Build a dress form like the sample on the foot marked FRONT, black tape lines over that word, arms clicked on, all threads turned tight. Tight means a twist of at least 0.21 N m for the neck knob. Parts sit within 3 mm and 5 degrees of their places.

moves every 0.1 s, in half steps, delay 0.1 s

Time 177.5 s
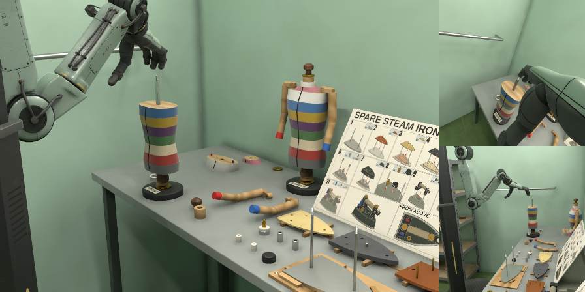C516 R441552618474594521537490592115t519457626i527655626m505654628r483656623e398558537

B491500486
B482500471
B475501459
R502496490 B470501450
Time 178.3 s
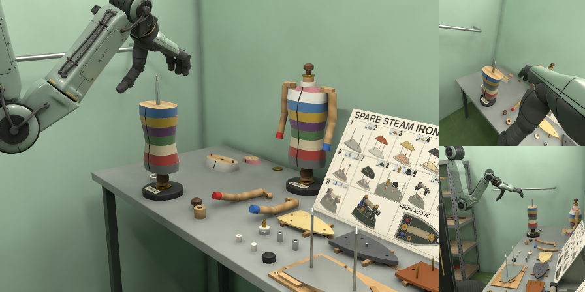C516 R459551580480594527558490581115t519456626i527655626m505655627r483656622e397558514

B488500481
R500502506 B497500494
B506500495
R499502506 B513500489
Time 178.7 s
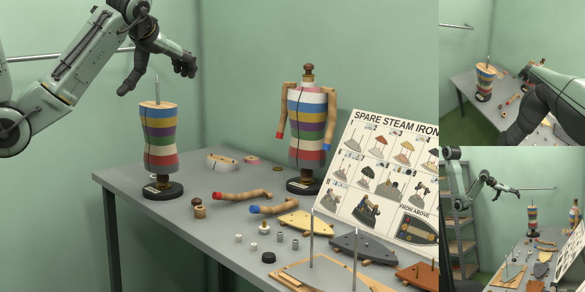C516 R461551578481594527561490579115t519456626i527655626m505655627r483656622e397558511

B520500481
B526500474
R504500499 B532499467
B538499461
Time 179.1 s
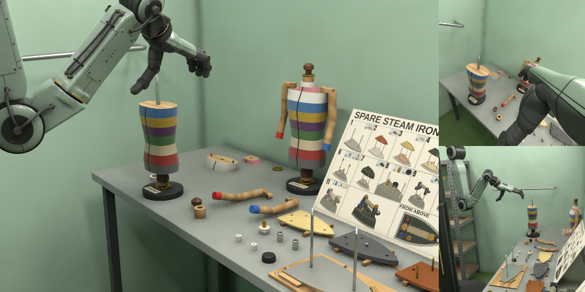C516 R472551580483594528566490574115t519456626i527655626m505655627r483656622e404558519

B543499458
B548498452
B553498446
B556497444
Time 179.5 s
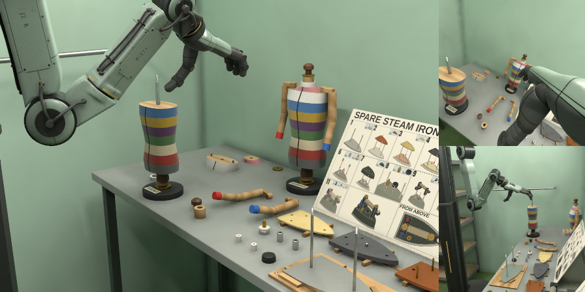C516 R499551584488594531578490562115t519456626i527655626m505655627r484656622e419558533

B558497441
B561497441
B563497439
B563496437
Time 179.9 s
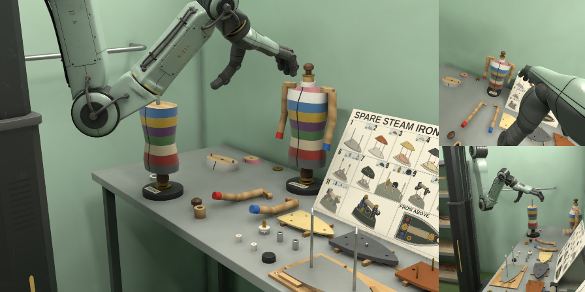C516 R530551583494594533588490546115t519456626i527655626m505655627r484656622e441558548

R502502499 B562496437
B561496440
B560496441
B558497444
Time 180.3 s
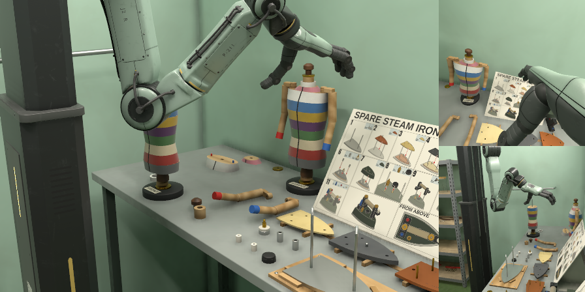C516 R559552575500594533595490529115t519456626i527655626m505655627r483656622e466558558

B555497447
B551497450
R498498500 B547497454
B541498460
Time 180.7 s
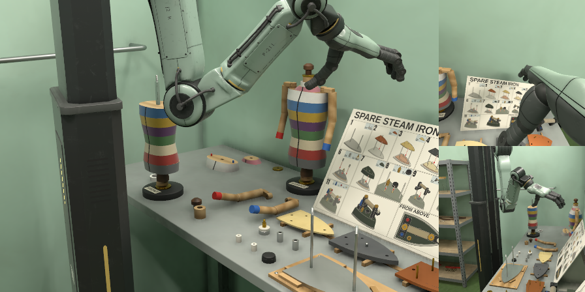C516 R582552565505594533599490514115t519456626i527655626m505655627r483656622e488558562

B536498466
B530499472
B524499478
R498500501 B517499483
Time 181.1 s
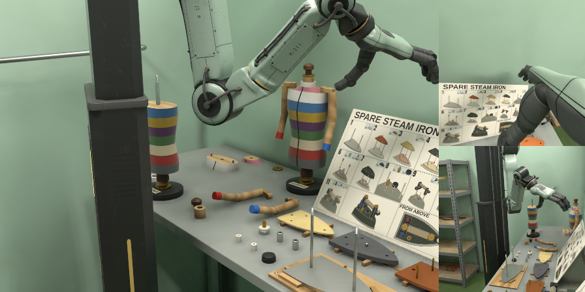C516 R594552558507594532599490506115t519456626i527655626m505655627r483656622e501558564

B510499489
hold
hold
hold
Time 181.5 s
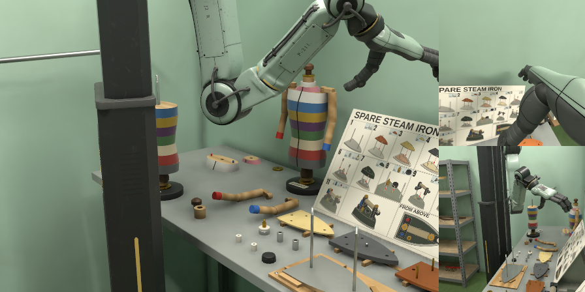C516 R595552558508594532599490505115t519456626i527655626m505655627r483656622e503558564

hold
hold
R502500500
hold
